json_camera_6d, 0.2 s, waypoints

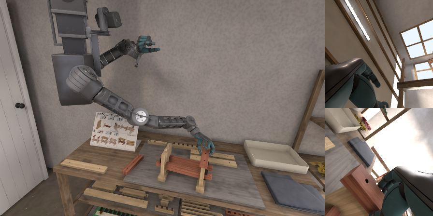R 273 287 1044, 1 100 -8, 96 -3 -29, 41, tips 15 18 124, 24 73 125, 6 74 125, -10 43 56. L -36 -305 815, 88 19 -43, 40 19 90, 22, tips 16 -21 124, 15 -72 125, 7 -43 74, -10 -40 66. Base. Camera 842, 4 -94 -34
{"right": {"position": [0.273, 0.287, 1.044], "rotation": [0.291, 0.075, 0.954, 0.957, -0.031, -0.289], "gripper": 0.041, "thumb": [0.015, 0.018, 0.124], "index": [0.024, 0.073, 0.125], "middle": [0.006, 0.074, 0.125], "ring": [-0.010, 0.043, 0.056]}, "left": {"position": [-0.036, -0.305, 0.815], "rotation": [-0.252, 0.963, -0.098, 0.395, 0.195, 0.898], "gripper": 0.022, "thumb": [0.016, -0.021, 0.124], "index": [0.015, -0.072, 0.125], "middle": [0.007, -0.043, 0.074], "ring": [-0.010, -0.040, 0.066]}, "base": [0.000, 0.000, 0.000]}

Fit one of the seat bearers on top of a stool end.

{"right": {"position": [0.273, 0.287, 1.044], "rotation": [0.290, 0.076, 0.954, 0.957, -0.029, -0.288], "gripper": 0.047, "thumb": [0.015, 0.014, 0.124], "index": [0.024, 0.078, 0.125], "middle": [0.006, 0.078, 0.125], "ring": [-0.010, 0.043, 0.056]}, "left": {"position": [-0.036, -0.305, 0.815], "rotation": [-0.253, 0.963, -0.098, 0.395, 0.195, 0.898], "gripper": 0.022, "thumb": [0.016, -0.021, 0.124], "index": [0.015, -0.072, 0.125], "middle": [0.007, -0.043, 0.074], "ring": [-0.010, -0.040, 0.066]}, "base": [0.000, 0.000, 0.000]}
